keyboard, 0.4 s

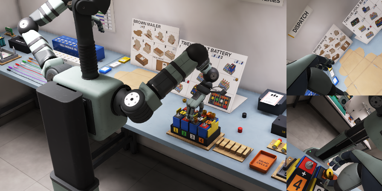R 182 960 1451, 0 100 0, -82 0 -57, 31, tips 12 18 104, 20 62 105, 5 61 106, -8 35 52. L -279 687 1843, 0 100 0, -63 0 -78, 81, tips 13 10 103, 18 -89 104, 3 -89 105, -11 -90 102. Base. Camera 1087, -3 50 87, 100 6 0

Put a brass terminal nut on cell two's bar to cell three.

R> d3 r20 w3 q6 x1 middle 1 -2 0 ring 0 -1 1
